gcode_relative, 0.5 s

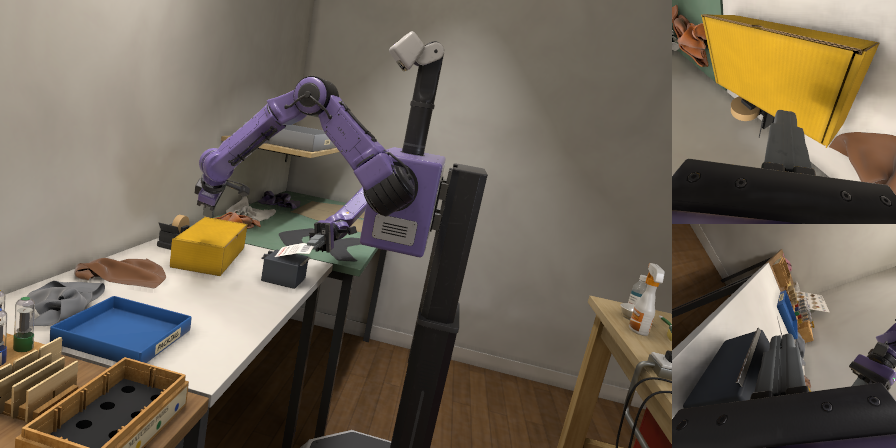R 303 -61 123, 12 99 -11, 19 9 98, 0. L 605 53 182, 29 -55 -78, -5 81 -59, 0. Base. Camera -62 1491 554, 19 -96 -22, -96 -22 17

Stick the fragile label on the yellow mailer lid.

T1 G91 G1 X11.8 Y0.9 Z21.1 A-2.5 B-2.6 C0.1 S4.0
T2 G91 G1 X0.0 Y0.0 Z0.0 A0.0 B0.0 C0.0 S2.9
